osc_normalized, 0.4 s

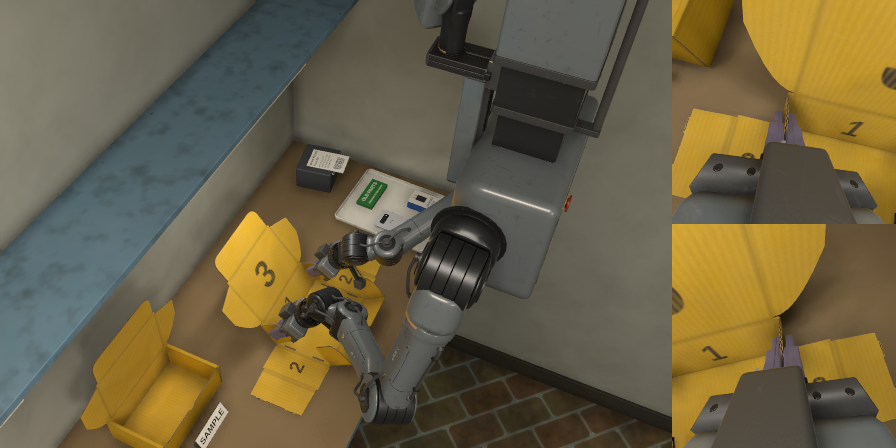R 463 -100 55, 60 -8 -80, -6 -100 5, 6. L 459 119 55, 60 10 -80, 9 -99 -5, 6. Base. Camera -88 1005 1603, 27 -61 -74, -91 -42 2

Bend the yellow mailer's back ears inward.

[-0.098, -0.003, -0.012, 0.006, -0.458, -0.001, 0.61, -0.097, -0.002, -0.012, 0.014, -0.452, -0.002, 0.99, 0.000, 0.000, 0.000]
